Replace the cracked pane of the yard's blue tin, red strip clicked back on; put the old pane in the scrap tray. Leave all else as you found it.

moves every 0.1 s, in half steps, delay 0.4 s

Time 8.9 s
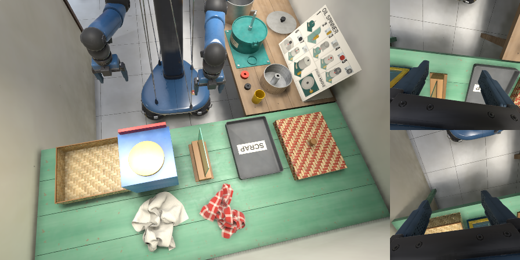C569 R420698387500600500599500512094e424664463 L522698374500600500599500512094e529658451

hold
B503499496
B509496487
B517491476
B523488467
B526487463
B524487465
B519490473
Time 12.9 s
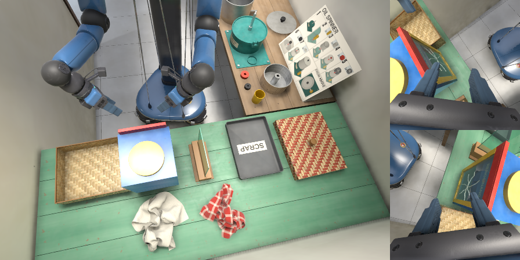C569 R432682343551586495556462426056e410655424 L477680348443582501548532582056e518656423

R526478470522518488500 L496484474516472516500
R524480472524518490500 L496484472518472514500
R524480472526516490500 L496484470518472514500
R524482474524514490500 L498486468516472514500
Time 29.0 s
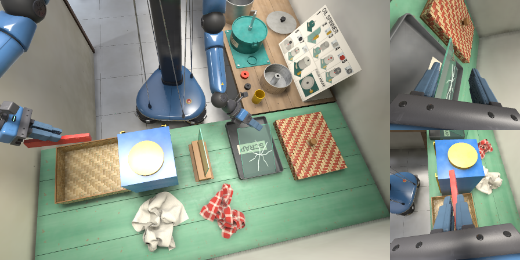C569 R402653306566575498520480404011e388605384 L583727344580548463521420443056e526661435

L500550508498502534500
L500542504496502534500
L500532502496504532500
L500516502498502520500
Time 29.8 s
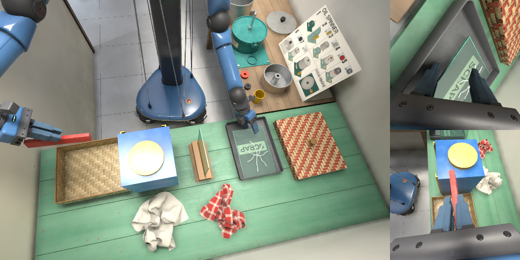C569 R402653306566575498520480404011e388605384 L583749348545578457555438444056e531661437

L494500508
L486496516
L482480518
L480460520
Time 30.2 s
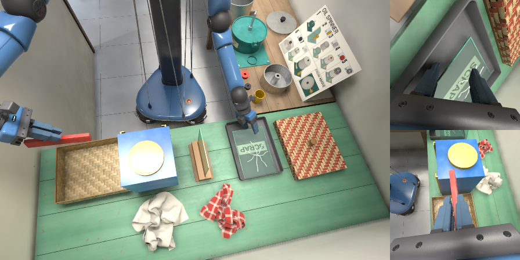C569 R402653306566575498520480404011e388605384 L583749348544579457556439444056e532661437

L474436526
L470418530
L476424524
L486438516
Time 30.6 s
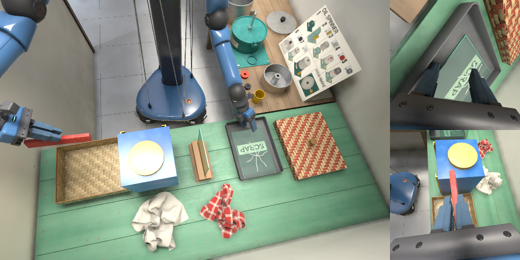C569 R402653306566575498520480404011e388605384 L580746351544579457556439444056e530662442

L490446512
L488448508500502498500
L480452494502512492500
L472456480506524484500
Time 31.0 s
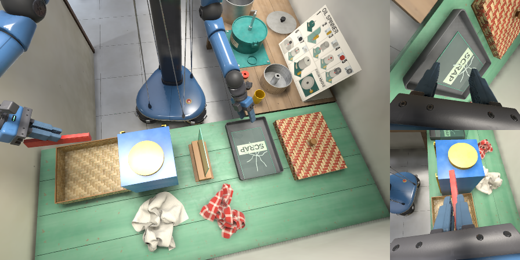C569 R402652306566575498520480404011e388605384 L574730357544579457556439444056e524664455

L468462476508530482500
L468468474506530482500
L468470474506530480500
L468470474506530480500
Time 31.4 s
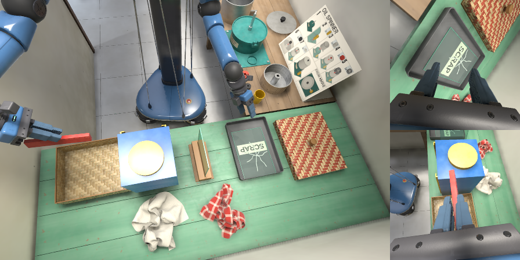C569 R402653306566575498520480404011e388605384 L570719357544578455550437440056e523665460

L466470476506528482500
L466470476506528482500
L464470476506530480500
L464472478506530480500
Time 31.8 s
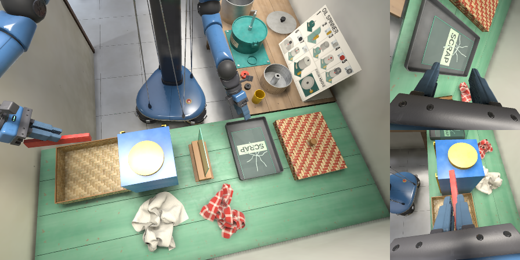C569 R402653306566575498520480404011e388605384 L563712351544574449524435428056e522665460

L464470478506528480500
L464470478506528480500
L462472480506528480500
L462472480506528480500
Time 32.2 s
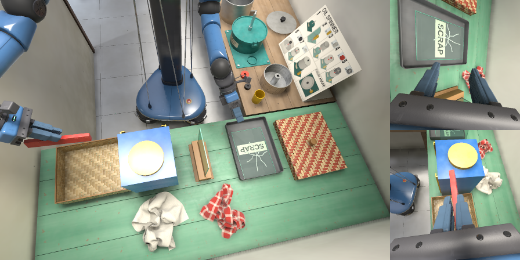C569 R402653306566575498520480404011e388605384 L555705346543570442497437422056e522665460

L462470480506528480500
L462470482506530480500
L464472484506530480500
L462472484506528480500
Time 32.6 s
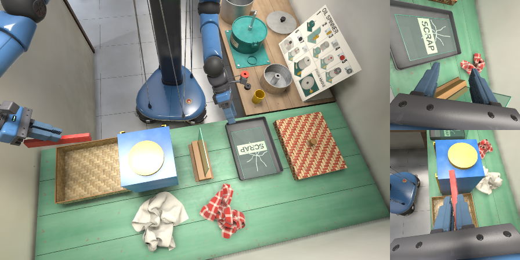C569 R402653306566575498520480404011e388605384 L547699341540566436471443423056e522665459

L462472484506528480500
L464474484506528480500
L464474482508528480500
L464474482508530480500
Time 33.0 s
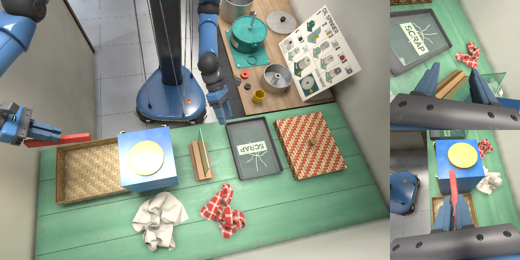C569 R402653306566575498520480404011e388605384 L538693337536563431446454430056e522665458

L464474484506530482500
L466474486506528482500
L466474484506528480500
L466476484506530480500
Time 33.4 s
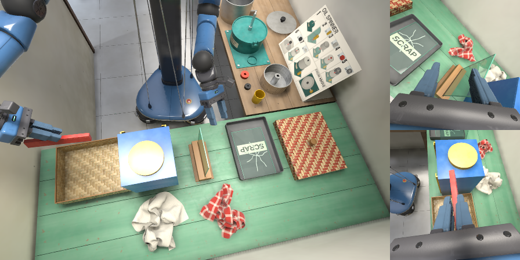C569 R402653306566575498520480404011e388605384 L530687333530562427425468442056e521664455

L464476484506530480500
L466476484506528480500
L470478486504524484500
L474484490504520486500
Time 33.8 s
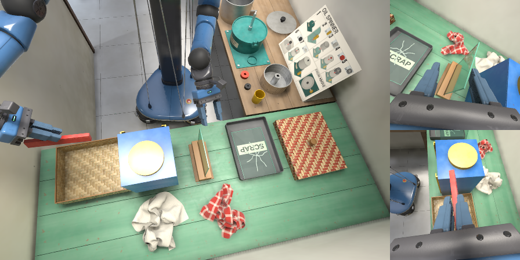C569 R402653306566575498520480404011e388605384 L522681330523561424410483459056e521664452

L484490494502512492500
hold
hold
hold
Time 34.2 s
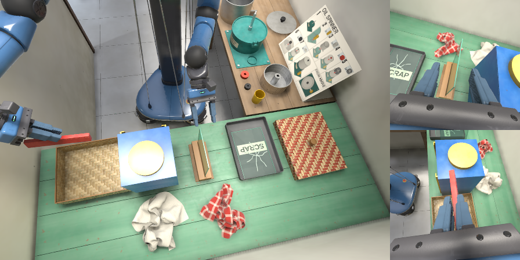C569 R402653306566575498520480404011e388605384 L515676327516561423402498478056e520664448

hold
hold
hold
L502500502
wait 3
L504510472500500500486
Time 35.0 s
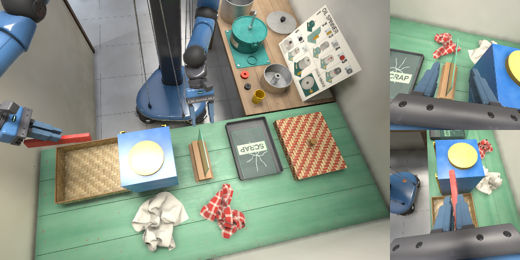C569 R402653306566575498520480404011e388605384 L513676326515562423402500481056e519663447

L508524444500500500470
L509536438
L510546444
L508554452
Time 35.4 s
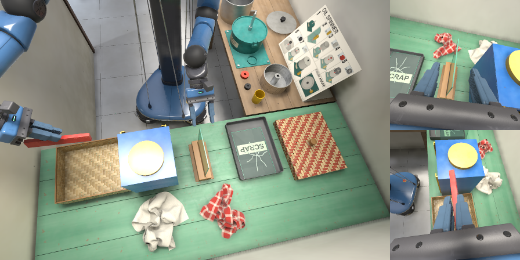C569 R402653306566575498520480404011e388605384 L514676326515562423402500481056e519663447

L506554462
L506540476
L504524488
L502510496
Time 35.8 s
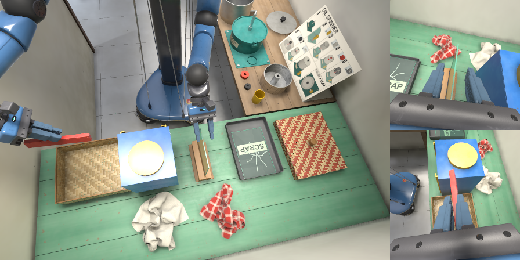C569 R402653306566575498520480404011e388605384 L516685312515562423402500481033e519661437

L500502500
hold
L500500500500500498474
L500500500
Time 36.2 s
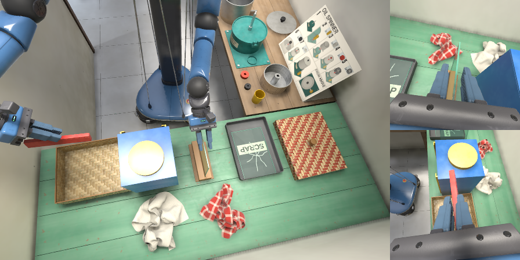C569 R402653306566575498520480404011e388605384 L517693307515562423402500481026e518660432

hold
hold
hold
hold
hold
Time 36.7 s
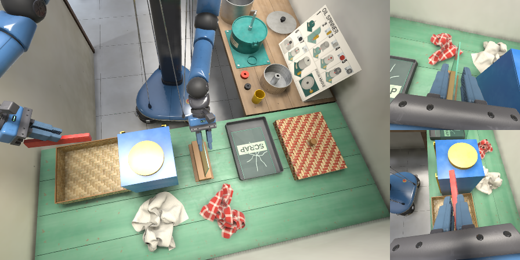C569 R402653306566575498520480404011e388605384 L517693307515561422402501481026e518660432

hold
hold
hold
L500482502
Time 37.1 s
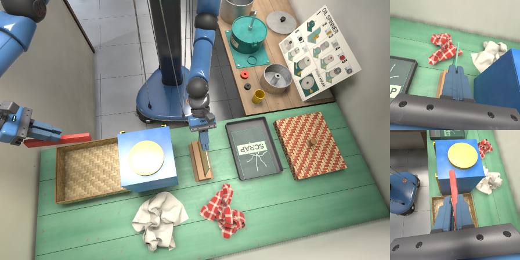C569 R402653306566575498520480404011e388605384 L517693307515561422402501481002e518660432

L500462502
L500440500
L500426500
L500416500
L504416500500498502500
L520440500500490506500
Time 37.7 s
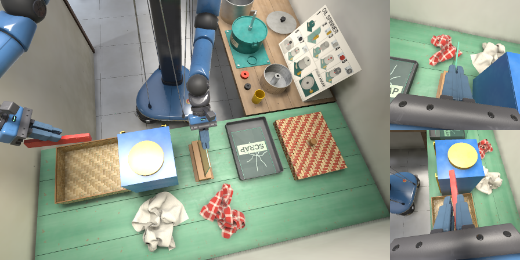C569 R402653306566575498520480404011e388605384 L517688308515562423402501481002e518660432

L538470502500482510500
L548486504502474514500
L554490506502470518500
L552492506502468518500
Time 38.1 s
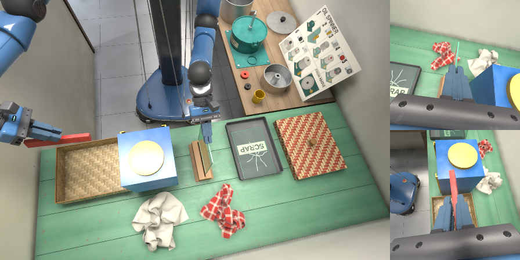C569 R402653306566575498520480404011e388605384 L518670308515562423402499480002e518659429

L548492506500468520500
L542492506500468520500
L538492508500470520500
L534492506498470520500
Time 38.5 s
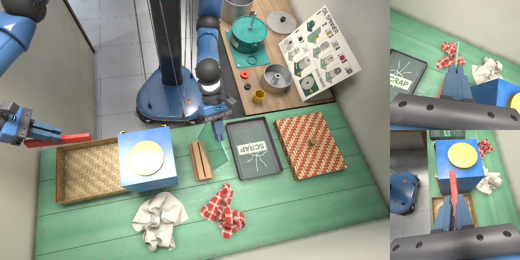C569 R402653306566575498520480404011e388605384 L528667308523566428409488461002e520657426

L532492506498470520500
L530492506498470522500
L526490504496470522500
L524490504496470522500
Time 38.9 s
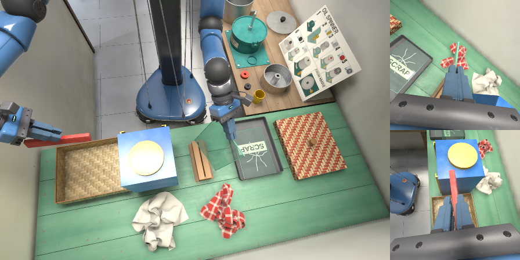C569 R402653306566575498520480404011e388605384 L538666309529570434424475440002e521656422

L520490506496470522500
L516488504496470522500
L514488502496472522500
L512488502494472524500
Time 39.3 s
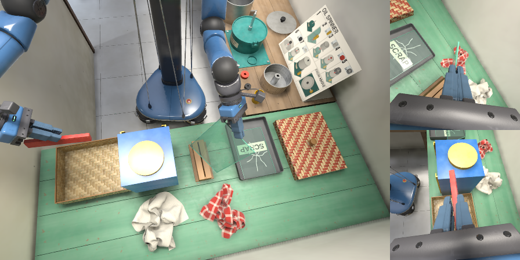C569 R402653306566575498520480404011e388605384 L544664310531574440445463425002e523654419

L510486502494472524500
L508486502494472524500
L506486500494472524500
L502486500494472524500
